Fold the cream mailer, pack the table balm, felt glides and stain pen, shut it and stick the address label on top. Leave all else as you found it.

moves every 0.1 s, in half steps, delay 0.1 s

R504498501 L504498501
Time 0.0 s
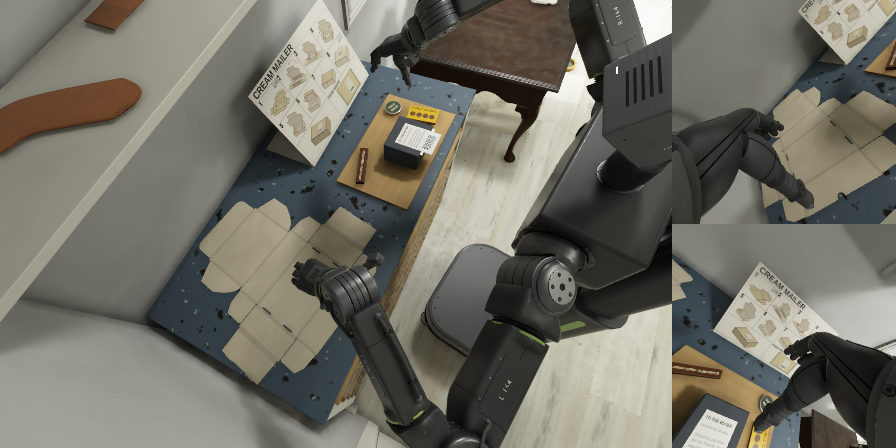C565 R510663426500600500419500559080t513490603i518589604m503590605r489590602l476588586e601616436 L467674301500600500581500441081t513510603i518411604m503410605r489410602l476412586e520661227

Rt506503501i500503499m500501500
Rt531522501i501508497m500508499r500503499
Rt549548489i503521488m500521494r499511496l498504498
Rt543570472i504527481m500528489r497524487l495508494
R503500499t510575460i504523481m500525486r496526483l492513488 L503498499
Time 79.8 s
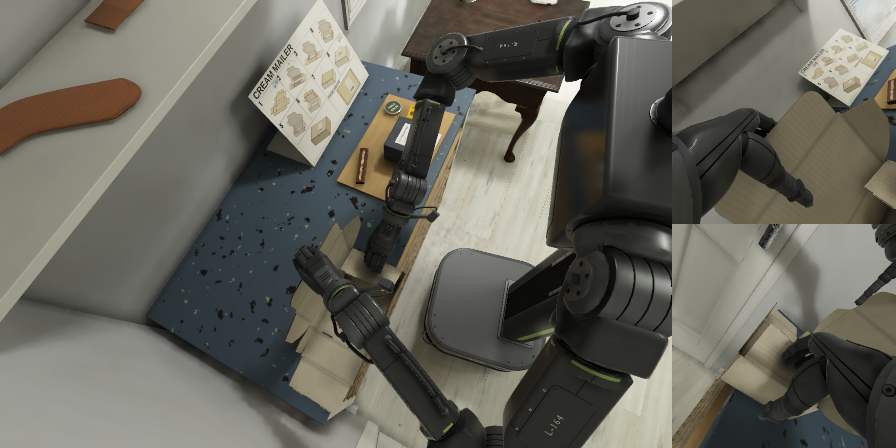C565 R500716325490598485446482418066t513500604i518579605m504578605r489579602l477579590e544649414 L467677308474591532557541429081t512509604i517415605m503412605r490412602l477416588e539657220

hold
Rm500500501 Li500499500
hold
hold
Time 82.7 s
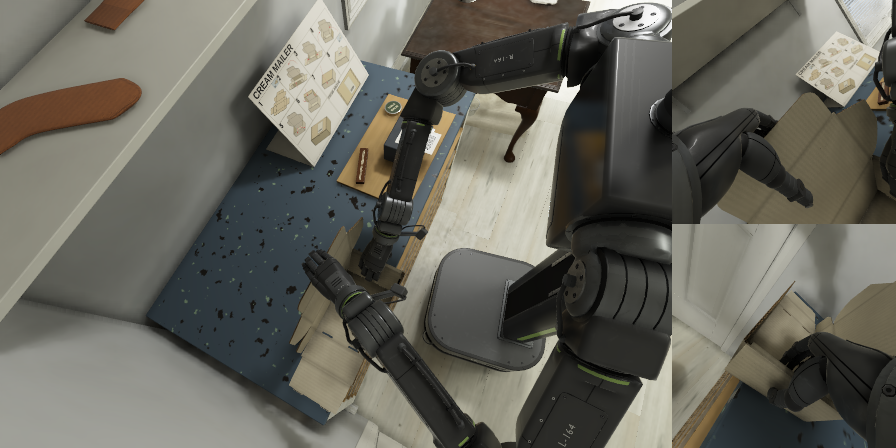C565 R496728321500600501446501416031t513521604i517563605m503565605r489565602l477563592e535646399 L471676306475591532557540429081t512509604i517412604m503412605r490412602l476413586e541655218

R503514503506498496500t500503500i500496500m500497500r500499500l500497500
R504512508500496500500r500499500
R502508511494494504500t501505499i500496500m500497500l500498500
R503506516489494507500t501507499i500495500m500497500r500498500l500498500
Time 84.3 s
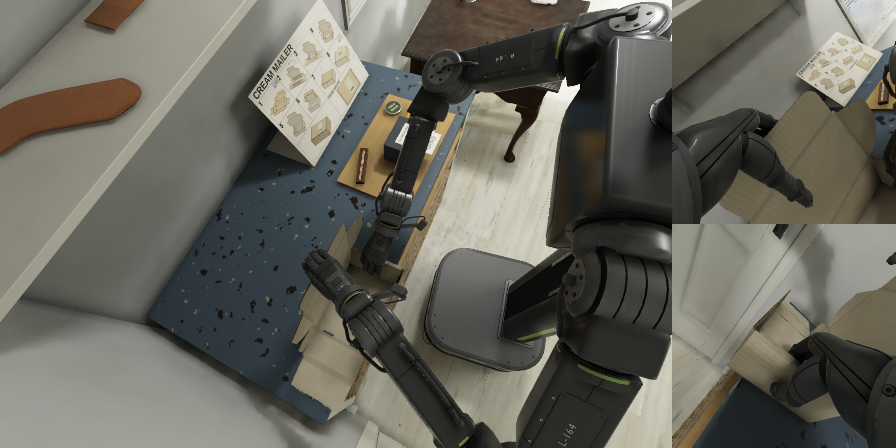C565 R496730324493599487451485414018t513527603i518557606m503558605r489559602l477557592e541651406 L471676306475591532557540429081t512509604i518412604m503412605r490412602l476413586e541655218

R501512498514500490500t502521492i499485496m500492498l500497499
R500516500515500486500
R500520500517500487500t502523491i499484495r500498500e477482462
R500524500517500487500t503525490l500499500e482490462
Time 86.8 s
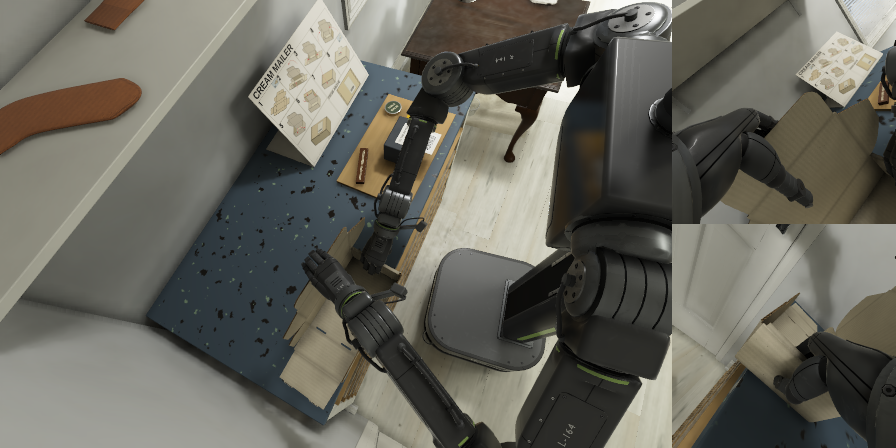C565 R496730324493599488452486414003t515535601i517551605m504551604r490551601l477551592e542653406 L471676306475591532557541429081t512509604i518411604m503412605r490412602l476413586e541655218

Rt503530481
R502500501 Li500502500
R503504499503500497500
R503508499507500492500
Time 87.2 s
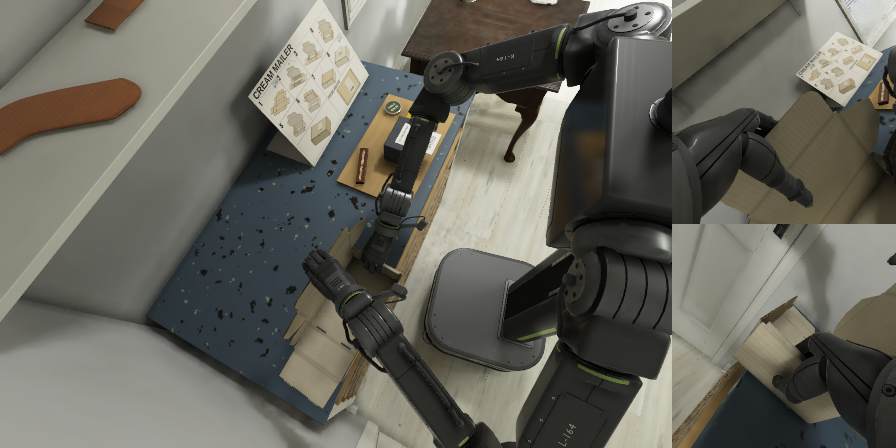C565 R496730324492599487452485414003t515535601i518551605m505551604r489551601l477551591e542653406 L471676306475591532557540429081t512509604i518413605m503412605r490412602l476413586e541655218

R501512498512500490500t502529481i499476487l501497499 Li500499500
R500514500515500488500
R500516500517500487500
R499520502517502487500
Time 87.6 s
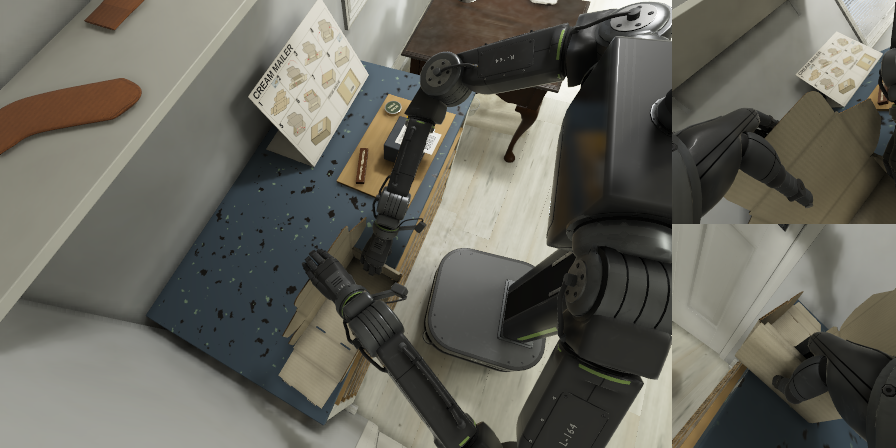C565 R496731324498600494451494413002t515535601i516550604m504550604r490550600l478549591e538649402 L471676306475591532557540429081t512509604i518412604m503412605r490412602l476413586e541655218

R499522502515502488500t502529482l500499500e489500471
R501522503512502490500t504532479i500479490m499492497r500498500l499500500e499512478
hold
Li499500500
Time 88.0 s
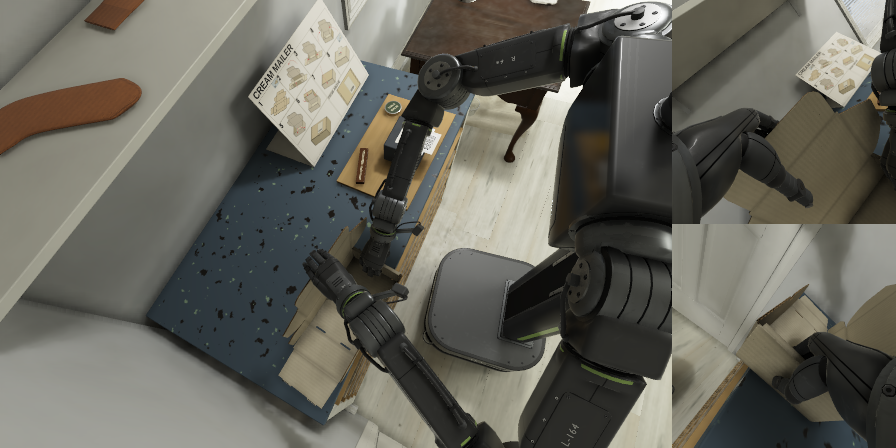C565 R496731324503600500451501413003t515535602i518550604m503550603r489550601l477549591e537648399 L471676306475591532557540429081t512509604i518412605m503412605r490412602l476413586e541655218

hold
Rr501497500
Li500501500
hold
Rr500496499
R505524504
R505526504501500496500
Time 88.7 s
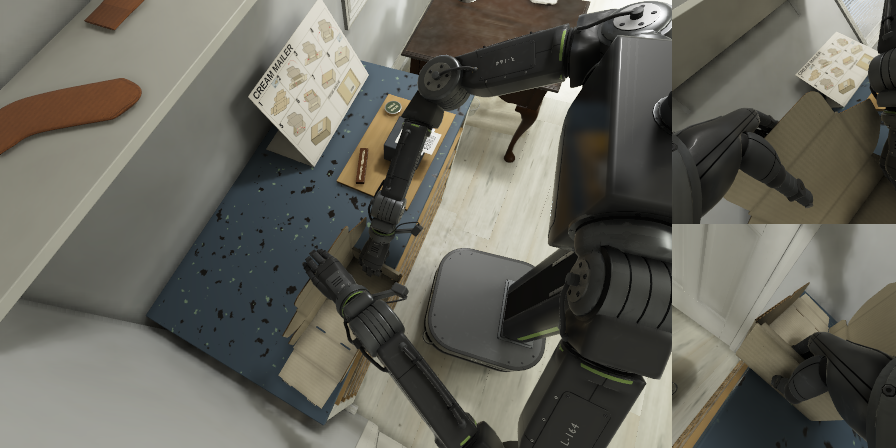C565 R496731324504600500451502413003t516535602i519550604m503550603r490549601l477549591e537648399 L471676306475591532557540429081t512509604i517412604m503412605r490412602l476413586e541655218

R505530504
R504532506
R504532506501500496500 Li501500500
hold
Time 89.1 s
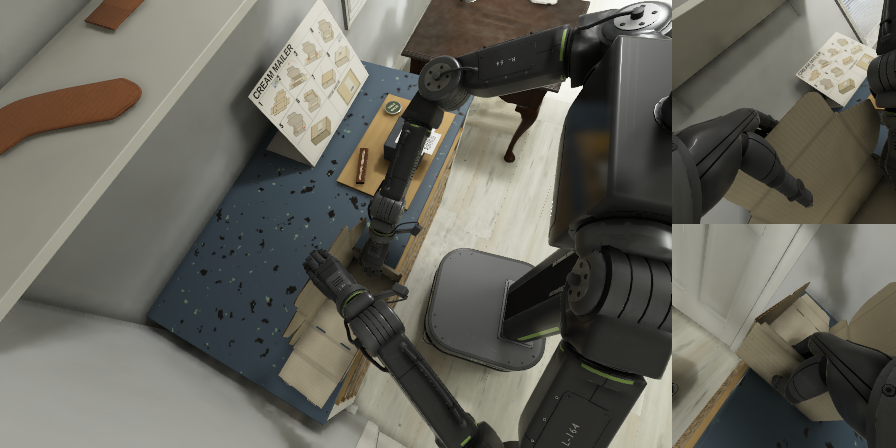C565 R496732324505600500451502413002t516534602i519550604m503550603r490549601l477549591e537649399 L471676306475591531557540429081t512509604i517412604m503412605r490412602l476413586e541655218

hold
hold
hold
R505524504503502499500t502530481i498481491m501494497 L495492502i500501500m500501500
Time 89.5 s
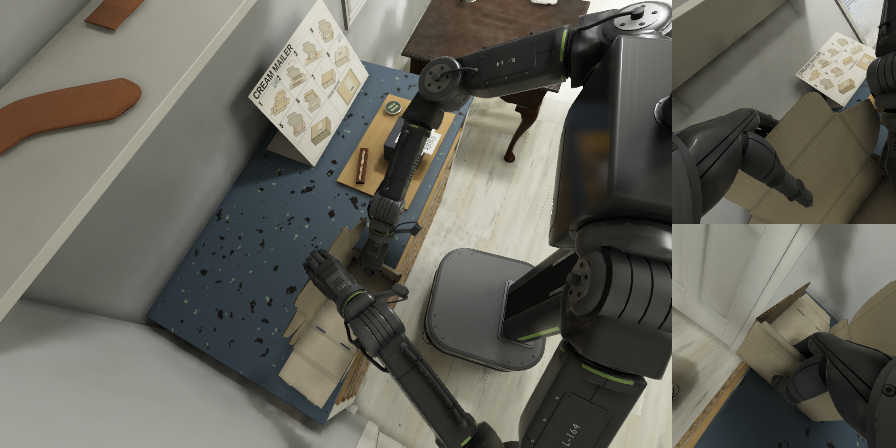C565 R496732324505600499451502413002t516534602i519550604m503549603r490549601l477549591e537649398 L471676306475591532557541429081t512509604i518412604m503412605r490412602l476413586e541655218

R505520504504504499500t501525486i498484494m501495499r500497499 L492480504t500498500i500502501m500502500r500502500l500501501
R504514501504508501500t501522489i499486495m501497499r500498499 L489462507t501495501i500504502
R504510501506510502500t500519491i500488496l500501501 L488450510500502500500t500498501i500502501
R503504499505512504500t500517492i499489496m500497499r500498500 L509454512496506499500m500501500
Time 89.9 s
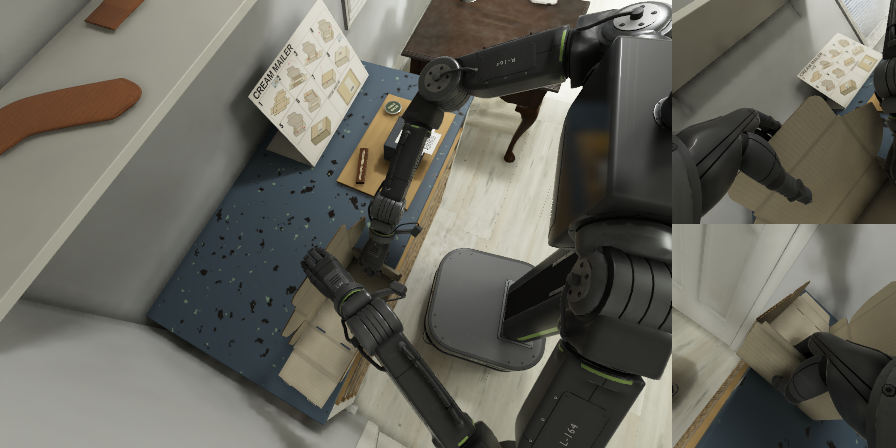C565 R496732324504600500449502414003t516534602i518550604m504550603r489550601l477550591e537649399 L470672307475591532557540428079t513506604i518415605m503414605r490414602l476414587e539654219

R504498501505512504500t500516493r500499500 L536468511493512495500t500501500
R513496517504508506500t500515494i500490497m500498500l500499500 L576490506488518493500e508468477
R524498539503502503500t500515494i500491497r501497499 L605510504484526490500i500497499e520460467
R538498560501494503500t500514494 L611528498481530489500
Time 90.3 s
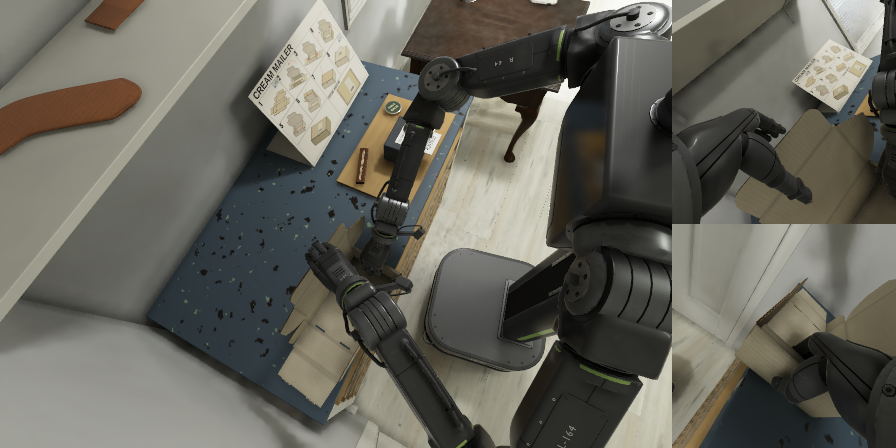C565 R497731325502600502445503417005t515534602i518551605m504551604r489551602l477550592e539650402 L478669308480594529552535422078t512507604i518417606m503414605r490414602l476414587e539650216

R547500576502490501500e522480569 L604542495477534487500
R551500582500488500500t500515494i499488496m500495498l500499500e523474572 L575558487475536487500
R552500585500486500500e524468570 L542574477475538487500
R551500582500486500500i499489496r500498499l500499500e525468566 L505590463474538489500
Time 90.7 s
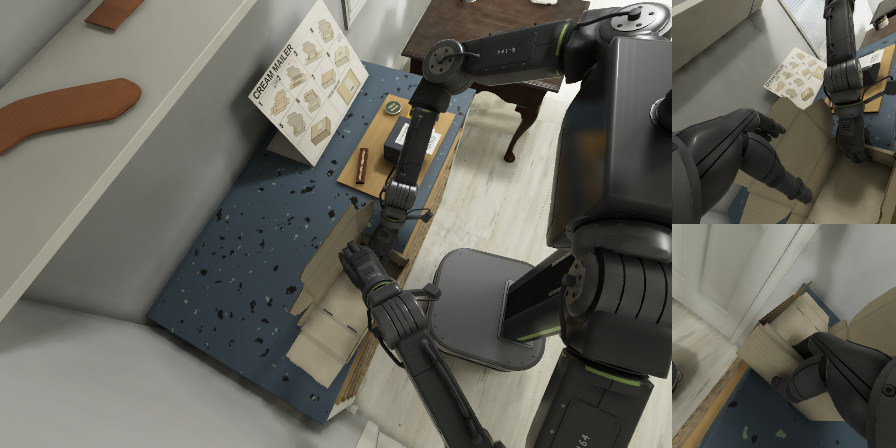C565 R503731337501600503450503414004t515533603i518551605m504550604r490550602l477549592e542647413 L491677306490598520539522410078t512507604i518417606m503414605r490414602l476414587e541643212

R553500583500486500500e526464564 L476602455474540491500
R553500583501486498500l500499500e525462560 L456606450473540492500
R552500585501486498500e524458557 L444606450472542494500
R552500585501486498500e520456550 L434602447472542494500
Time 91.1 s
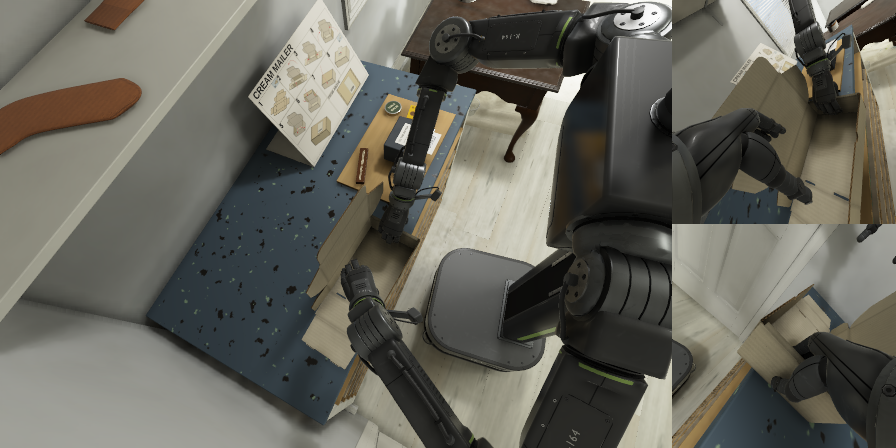C565 R511731350501600503456503410004t515534603i518551605m503550604r490549601l477548592e547642423 L486693298498600507520507402078t512507604i518417606m503414605r490414602l476414587e537648216

R551500582500486500500e518452545 L424598445474542497500
R545500571500488500500e511452534 L417590442473540499500
R535500555e510466525 L411584440474540501500e434524566
R523500536501494498500e505478515 L407580439473540503500e423504566
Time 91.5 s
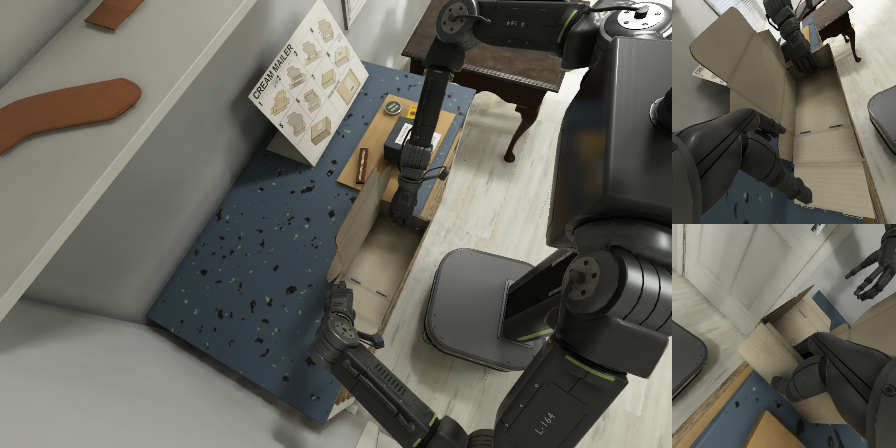C565 R517731360500600503462503408004t515534603i518551605m503550604r490549601l477548592e550637429 L475706290500600495501495400078t512507604i518417606m503414605r490414602l476414587e532654223

Re501488504 L405576438475540504500e416488568
L418564445477534505500e425482562
L433548455482526504500e438482554
Rr499500500l500499500 L460528471488516504500
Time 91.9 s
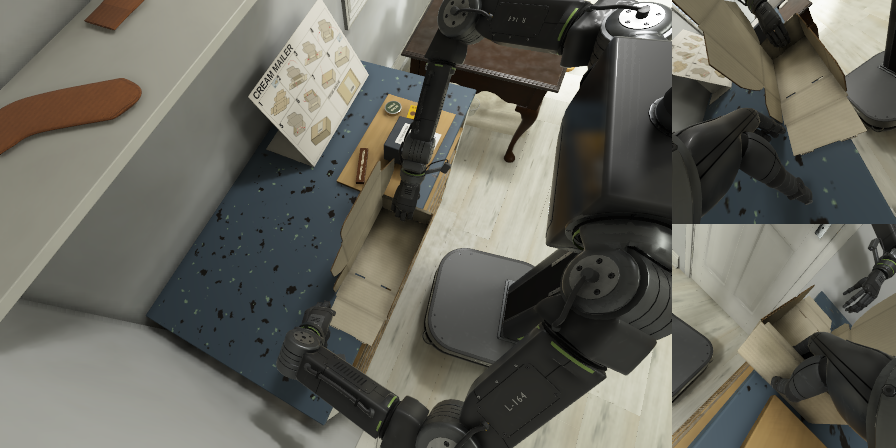C565 R519731363501600503464503407004t515534603i518551605m503550604r490549601l477548592e551635431 L460719280497598483479483404078t512507604i518417606m503414605r490414602l476414587e518653235

L478512484
hold
hold
Rr501498500
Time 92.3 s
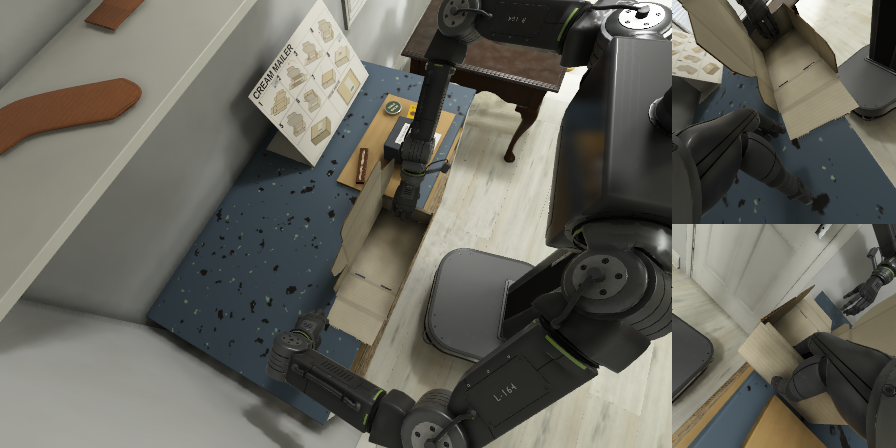C565 R519731363501600503464503407004t515534603i518551605m503550604r489549602l477547592e551635431 L457721277495598480475480405078t512507604i518417606m503414605r490414602l476414587e516653237

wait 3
R506500500
R508500501
hold
hold
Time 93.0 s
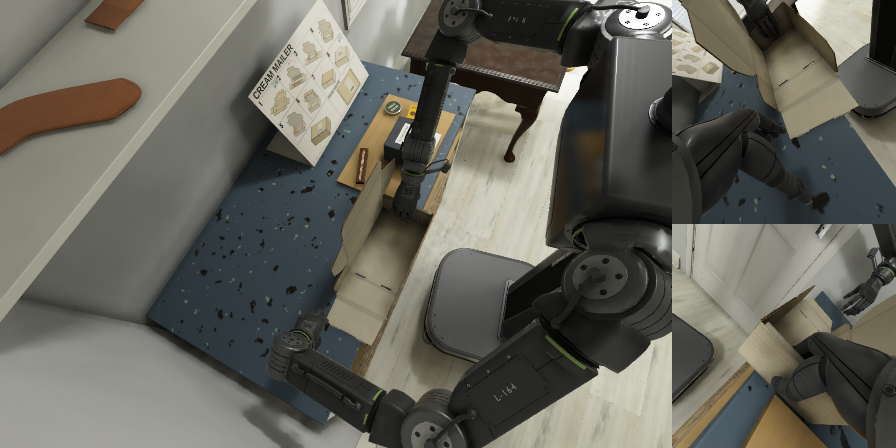C565 R520731364501600503464503407004t515534603i518551605m503550604r490549602l477547592e551635431 L457721277495598480476480405078t512507604i518417606m503414605r490414602l476414587e516653237

hold
hold
Re506508502
Re529530515
Re550556520
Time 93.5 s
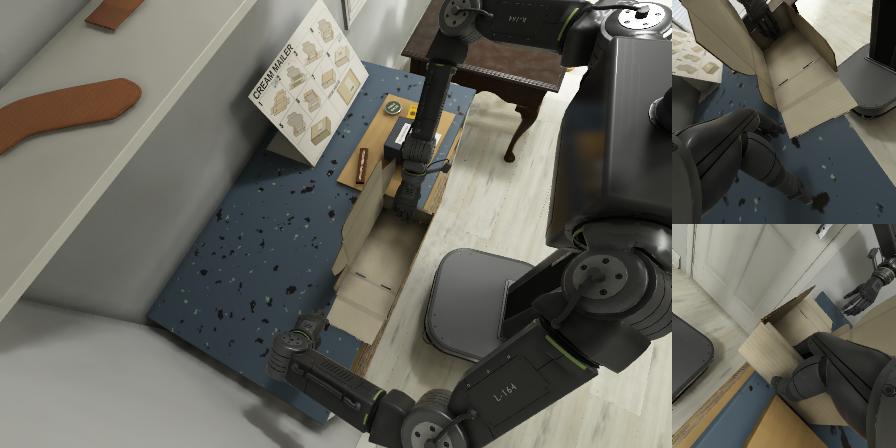C565 R520731363501600503464503407004t515534603i518551605m503550604r490549602l477547592e552636432 L457721277495598480476480405078t512507604i518417606m503414605r490414602l476414587e516652237

Re567574522
Re575582516
R502500501e579586509
Re581588499
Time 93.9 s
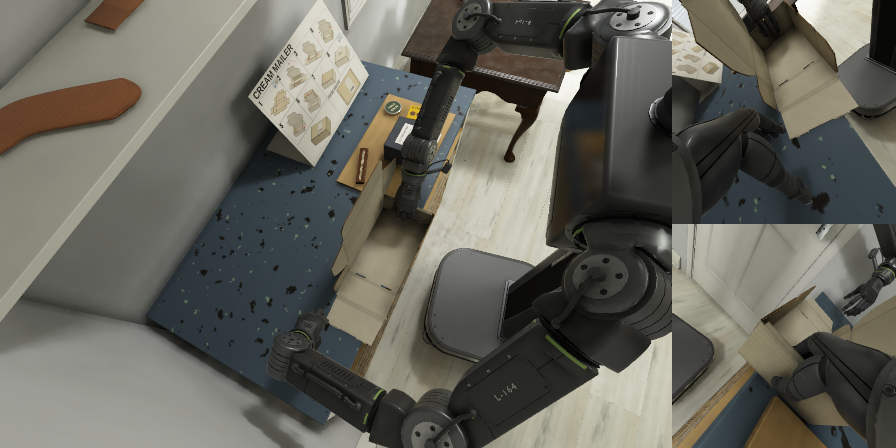C565 R520731363502600503464503407004t515534603i518551605m503550604r490548602l477547592e563648435 L457721278495598480476480405078t512507604i518417606m503414605r490414602l476414587e516652237

Re580590490
Re579588482
Re577586470
Re576584461
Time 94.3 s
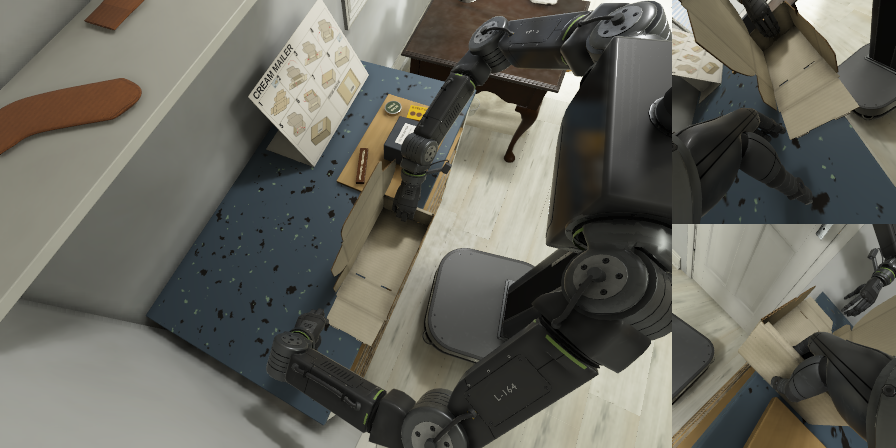C565 R520731363502600503464503407004t515534603i518551605m503550604r490548602l477547592e572658434 L457721278495598480476480405078t512507604i518417606m503414605r490414602l476414587e516653237

Re573584450
Re571584438
R503502503e560570441
Re539546457
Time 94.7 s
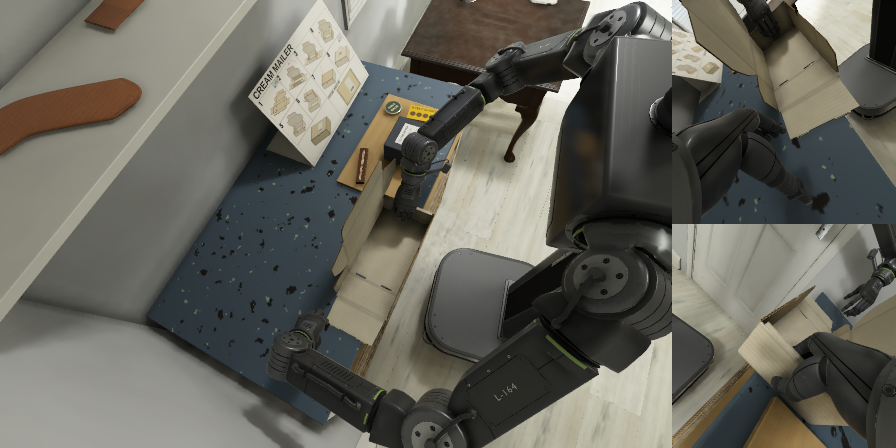C565 R520731363502600503464503407004t515534603i518551605m503550604r490548602l477547592e586674425 L457721278495598480476480405078t512507604i518417606m503414605r490414602l476414587e516653237

hold
hold
hold
hold
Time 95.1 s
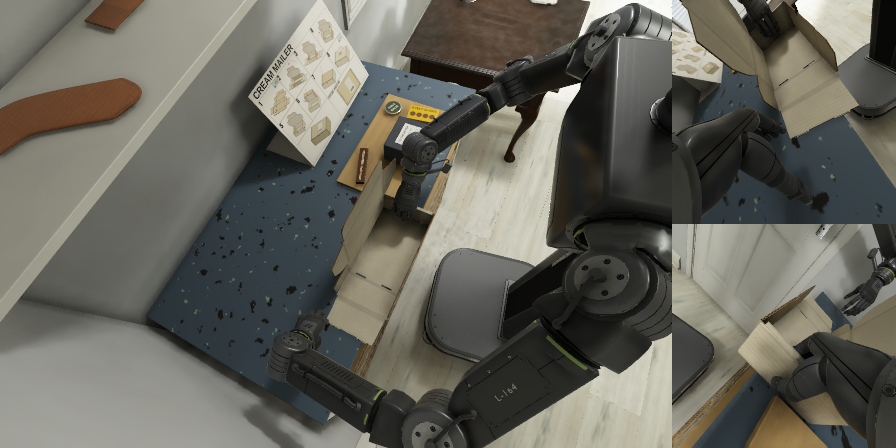C565 R520731364502600503464503407004t515534603i518551605m503550604r490548602l477547592e589677422 L457721277495598480476480405078t512507604i518417606m503414605r490414602l476414587e516653237

R502500501t501516493
hold
R499500502499496502500t500514494r499500500
R499498504499494502500t500511495i499492497m500497499
R497496503500492500500t500504498i500497499m500499499r500499500
Rt500499500i500501500m500501500r501500500
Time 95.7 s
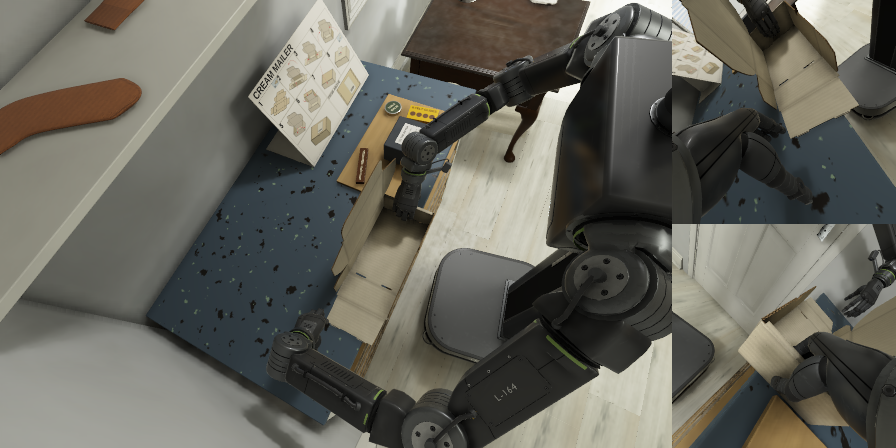C565 R520731364501600503466503406004t516534603i517551605m503550604r489549602l477547592e588677422 L457721277495598480476480405078t512507604i518417606m503414605r490414602l476414587e516653237

R500494500t500499500m500501500r501501500l500502500
R503494499l500501500
R503490499499502502500t499500500i500501500m500501500r500502500l500502500
R504488499499506502500t500498500i500502500m500503500r500503500l500503500 L504498501
